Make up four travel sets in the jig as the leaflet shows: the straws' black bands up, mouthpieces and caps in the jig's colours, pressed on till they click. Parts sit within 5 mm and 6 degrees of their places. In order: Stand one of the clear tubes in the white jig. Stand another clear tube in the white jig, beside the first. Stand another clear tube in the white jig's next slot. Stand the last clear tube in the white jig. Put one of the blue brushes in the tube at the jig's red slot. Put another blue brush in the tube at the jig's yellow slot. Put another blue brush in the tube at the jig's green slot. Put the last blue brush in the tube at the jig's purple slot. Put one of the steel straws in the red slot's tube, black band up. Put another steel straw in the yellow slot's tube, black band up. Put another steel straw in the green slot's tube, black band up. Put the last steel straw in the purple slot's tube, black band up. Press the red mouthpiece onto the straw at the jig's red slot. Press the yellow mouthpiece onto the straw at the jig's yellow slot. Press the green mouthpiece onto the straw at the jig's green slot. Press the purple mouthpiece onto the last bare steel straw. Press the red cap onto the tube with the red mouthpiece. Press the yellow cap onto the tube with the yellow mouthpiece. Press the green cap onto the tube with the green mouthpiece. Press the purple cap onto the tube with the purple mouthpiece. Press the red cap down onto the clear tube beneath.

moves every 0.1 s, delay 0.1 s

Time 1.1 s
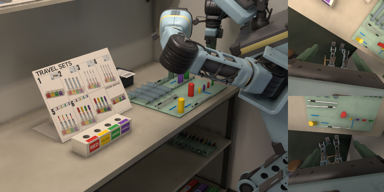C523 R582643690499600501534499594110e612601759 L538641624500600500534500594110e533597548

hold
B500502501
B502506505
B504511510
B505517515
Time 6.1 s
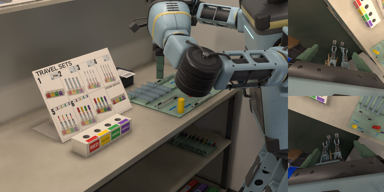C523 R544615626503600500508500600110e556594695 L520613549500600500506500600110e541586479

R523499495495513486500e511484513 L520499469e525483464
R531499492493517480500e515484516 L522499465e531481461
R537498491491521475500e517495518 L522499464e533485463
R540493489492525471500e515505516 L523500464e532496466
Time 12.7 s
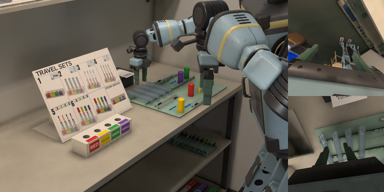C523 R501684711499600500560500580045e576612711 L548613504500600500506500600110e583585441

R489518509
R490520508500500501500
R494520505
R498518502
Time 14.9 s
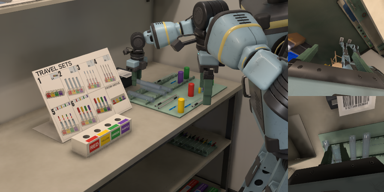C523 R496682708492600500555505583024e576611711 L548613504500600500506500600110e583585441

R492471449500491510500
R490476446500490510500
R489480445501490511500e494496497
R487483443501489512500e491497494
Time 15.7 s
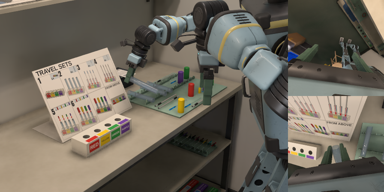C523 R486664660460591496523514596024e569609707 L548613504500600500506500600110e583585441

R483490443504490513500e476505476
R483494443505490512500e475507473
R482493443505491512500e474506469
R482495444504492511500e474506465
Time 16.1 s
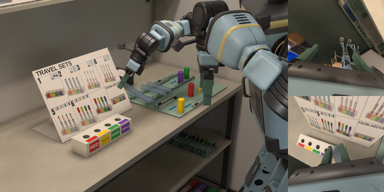C523 R479660634443582495506510599024e558612694 L548613504500600500506500600110e583585441

R482496445504493511500e476506462
R482497446504494509500e478506459
R483499450504495508500e480505458
R486500462503497505500
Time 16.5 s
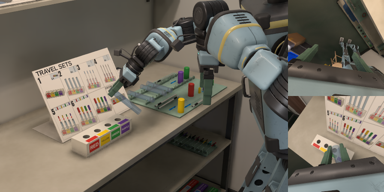C523 R471658610432573494495503600024e548614676 L548613504500600500506500600110e584584441

R490499476501498503500
R495499489
hold
hold
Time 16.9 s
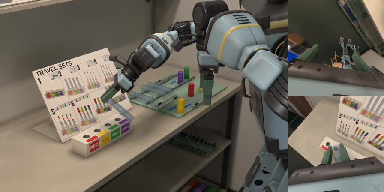C523 R467658601429571494492501600024e546615670 L548613504500600500506500600110e583585441

hold
hold
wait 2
R496496496500500504500
R491491492500500508500
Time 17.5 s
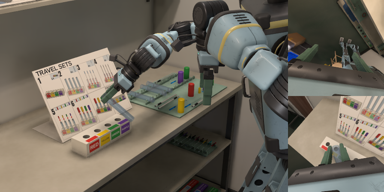C523 R467658601429570494492501600024e546615670 L548613504500600500506500600110e584585441

R487487488499500514500
R484484485498500520500
R480483483498501526500e500512487
R478483481498501530500e500516481
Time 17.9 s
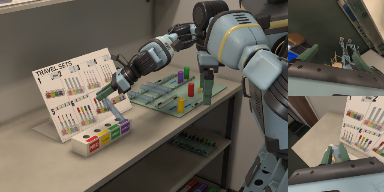C523 R461652595414550493492501600024e545618665 L548613504500600500506500600110e584585441

R478486480498500530500
R480492482498499527500
R482498484498499521500
R486504487499500515500
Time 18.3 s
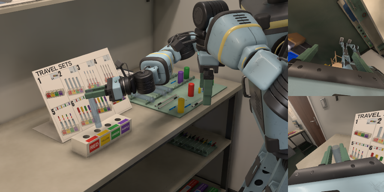C523 R451647587401511492492501600024e546627654 L548613504500600500506500600110e583585441

R492510493500500509500
R498514498
R500514500
R500515500
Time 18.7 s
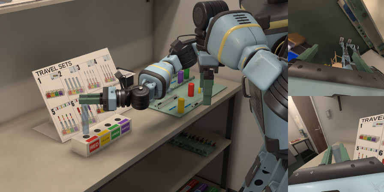C523 R448651584400500491491500600024e548631648 L548613504500600500506500600110e583585441

R500519501e502505492
R500523500e503506491
R500522500
R501519500
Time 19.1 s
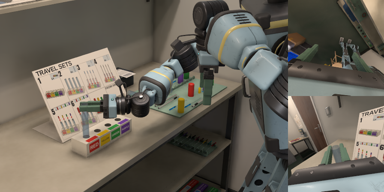C523 R448660584400500492492500600024e549635644 L548613504500600500506500600110e583585441

R500513500
R501511500
R500506500
hold
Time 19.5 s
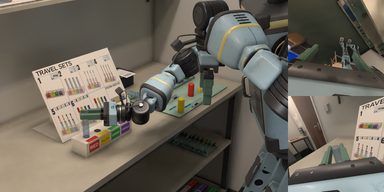C523 R448666584400500492492500600024e550637642 L548613504500600500506500600110e583585441

hold
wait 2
R500501500499500500512
hold
R500500500500500500500
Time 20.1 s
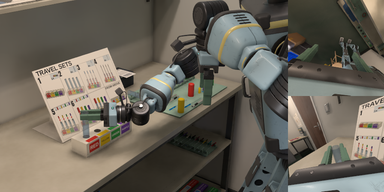C523 R448666584400500492492501600036e550637642 L548613504500600500506500600110e583585441

hold
hold
hold
R500490500
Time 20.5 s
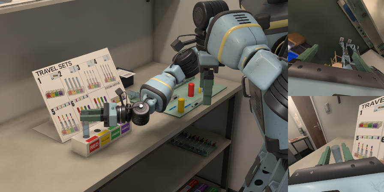C523 R448666584400500492492501600036e550637642 L548613504500600500506500600110e584585441

R501480502
R504474513e495488527
R510475526500500499500e497487542
R515480542498500496500e503488557
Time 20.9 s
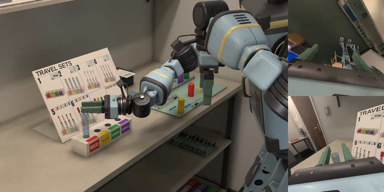C523 R450656590400500492492501600036e549632654 L548613504500600500506500600110e584584441

R520488552495499492511e510488566
R522493557493499487500e515483568
R522497558492499483500e520478564
R522500558491499480500e524475559
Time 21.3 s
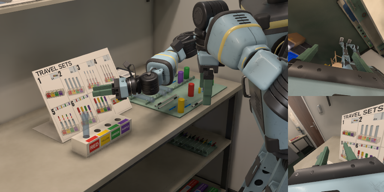C523 R460653614402518490492512599047e555625682 L548613504500600500506500600110e584585441

R522501558490500478500e526470554
R524505558489502476500e527467549
R524506557489503474500e528465542
R522507555490503474500e526466533
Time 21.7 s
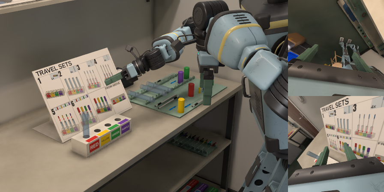C523 R470654639414549486501529596047e567612704 L548613504500600500506500600110e584585441

R521506552491504476500e524468526
R521508550492506476500
R520508551493507476500e520485516
R521510554493507475500e518493513
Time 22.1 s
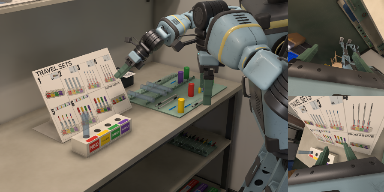C523 R479657662435575485521537591047e577601714 L548613504500600500506500600110e584585441

R523513556494508474500
R523515557495508475500
R521520556496508477500
R518528552497508478500
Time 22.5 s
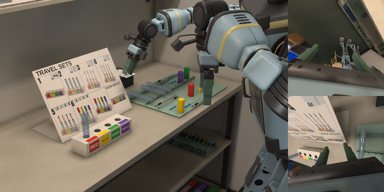C523 R489664687465592484544532584047e581600717 L548613504500600500506500600110e583585441

R514538541498507481500
R510542529500506485500
R506536516501504490500e484510488
R503523506501503494500
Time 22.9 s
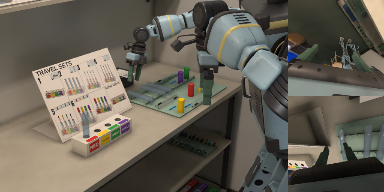C523 R493680700485598484558522579047e575606712 L548613504500600500506500600110e583585441

R501509501
hold
R499500500
hold
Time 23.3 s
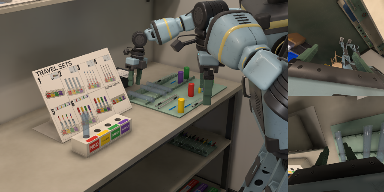C523 R493683701487598485559520578047e574606711 L548613504500600500506500600110e584585441

hold
hold
R496508504500500500487
R492516508
R491522508
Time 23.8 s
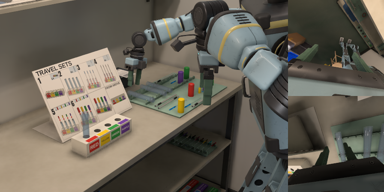C523 R492685702487598485559520578035e572609709 L548613504500600500506500600110e584585441

R491522507
R495521504
R498519502
R499517501
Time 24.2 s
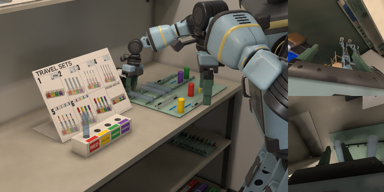C523 R489694704487598485559520578034e567614704 L548613504500600500506500600110e584585441

R500515500
R500509500
hold
hold
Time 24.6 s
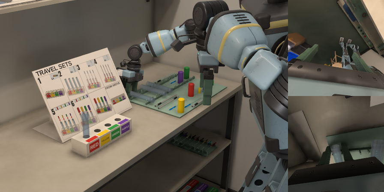C523 R489700704487598485559520578034e567617702 L548613504500600500506500600110e584585441

R500499500500500501486
hold
R500500500
hold
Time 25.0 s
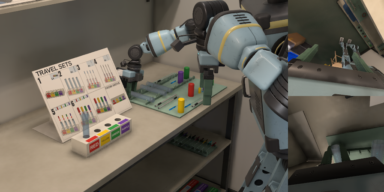C523 R489699704486598485559521578024e567617702 L548613504500600500506500600110e584585441

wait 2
R500492500
R501484499
R508479495500500501500
R516480487501500502500e523480524
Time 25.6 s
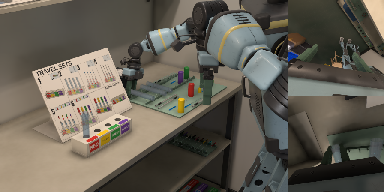C523 R489695704486598485559521578024e570613706 L548613504500600500506500600110e584585441

R519480474501498505500e525480524
R517481463501496507500
R510481454501494509500
R503482448502491510500
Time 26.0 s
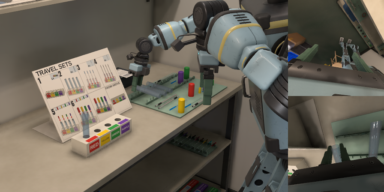C523 R497686691478597487554524581024e580606715 L548613504500600500506500600110e584585441

R496482446504490512500
R492482445505489513500e490495495
R489482446506489514500e484496490
R486482446506488514500e480499486
